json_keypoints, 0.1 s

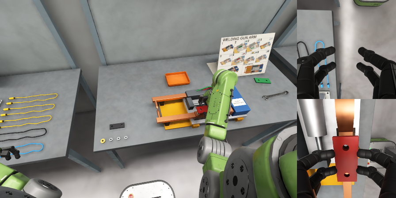R 469 -395 116, 0 0 -100, -100 -1 0, 36, tips 18 -27 130, 18 25 129, -18 26 129, -18 -26 130. L 303 534 183, 0 0 -100, -100 0 0, 45, tips 18 31 147, 18 -30 147, -18 -30 147, -18 30 147. Base. Head -9 54. Camera 105 -11 808, 57 -9 -81, -15 -99 0
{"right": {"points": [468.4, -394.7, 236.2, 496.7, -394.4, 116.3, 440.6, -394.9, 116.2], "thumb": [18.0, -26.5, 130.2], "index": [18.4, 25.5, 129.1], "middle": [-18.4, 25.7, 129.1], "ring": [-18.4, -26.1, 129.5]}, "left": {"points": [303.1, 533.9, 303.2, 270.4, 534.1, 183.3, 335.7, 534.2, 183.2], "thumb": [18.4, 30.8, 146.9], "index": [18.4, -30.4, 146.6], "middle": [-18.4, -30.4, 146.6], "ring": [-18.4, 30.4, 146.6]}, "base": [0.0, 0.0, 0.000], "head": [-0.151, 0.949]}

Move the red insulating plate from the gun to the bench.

{"right": {"points": [471.2, -369.6, 249.4, 491.6, -369.2, 129.4, 450.5, -369.5, 129.5], "thumb": [18.3, -14.2, 124.9], "index": [18.4, 6.8, 120.4], "middle": [-18.4, 6.6, 120.4], "ring": [-18.4, -6.6, 120.3]}, "left": {"points": [303.1, 533.8, 303.4, 270.3, 533.9, 183.4, 335.8, 534.0, 183.4], "thumb": [18.4, 30.8, 147.0], "index": [18.4, -30.8, 146.7], "middle": [-18.4, -30.8, 146.7], "ring": [-18.4, 30.8, 146.7]}, "base": [0.0, 0.2, 0.000]}
